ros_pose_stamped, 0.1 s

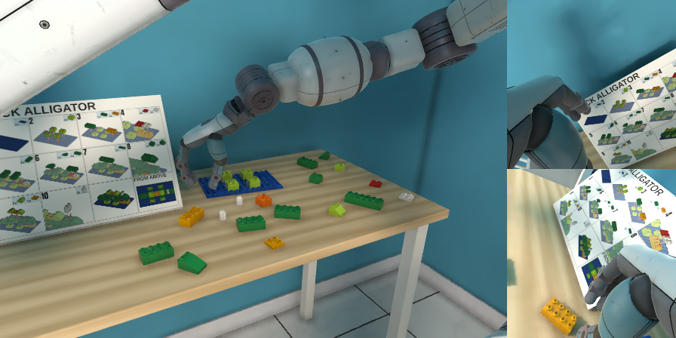R 624 111 837, 2 3 -100, 70 71 4, 33, tips 21 31 154, 30 85 155, 6 85 155. L 636 450 1133, 0 0 -100, -100 0 0, 119, tips 21 14 152, 30 -130 154, 6 -130 154. Base. Camera -151 461 1199, 78 -50 -37, -53 -85 1
right_pose: {position: {x: 0.6238, y: 0.1110, z: 0.8370}, orientation: {x: 0.382, y: 0.924, z: 0.020, w: 0.005}}
right_gripper: {position: 0.0334}
right_thumb: {thumb_x: 0.0213, thumb_y: 0.0313, thumb_z: 0.1536}
right_index: {index_x: 0.0301, index_y: 0.0851, index_z: 0.1548}
right_middle: {middle_x: 0.0061, middle_y: 0.0852, middle_z: 0.1548}
left_pose: {position: {x: 0.6364, y: 0.4496, z: 1.1331}, orientation: {x: -0.707, y: 0.707, z: 0.000, w: 0.000}}
left_gripper: {position: 0.1190}
left_thumb: {thumb_x: 0.0214, thumb_y: 0.0135, thumb_z: 0.1519}
left_index: {index_x: 0.0299, index_y: -0.1296, index_z: 0.1536}
left_middle: {middle_x: 0.0058, middle_y: -0.1301, middle_z: 0.1545}
base: {forward: 0.0000, left: 0.0000, turn_left: 0.000}

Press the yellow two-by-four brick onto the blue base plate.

right_pose: {position: {x: 0.6140, y: 0.1430, z: 0.8170}, orientation: {x: 0.449, y: 0.893, z: 0.020, w: 0.007}}
right_gripper: {position: 0.0484}
right_thumb: {thumb_x: 0.0213, thumb_y: 0.0236, thumb_z: 0.1535}
right_index: {index_x: 0.0301, index_y: 0.0926, index_z: 0.1548}
right_middle: {middle_x: 0.0060, middle_y: 0.0925, middle_z: 0.1548}
left_pose: {position: {x: 0.6367, y: 0.4507, z: 1.1328}, orientation: {x: -0.707, y: 0.707, z: -0.001, w: 0.000}}
base: {forward: 0.0000, left: -0.0001, turn_left: 0.000}
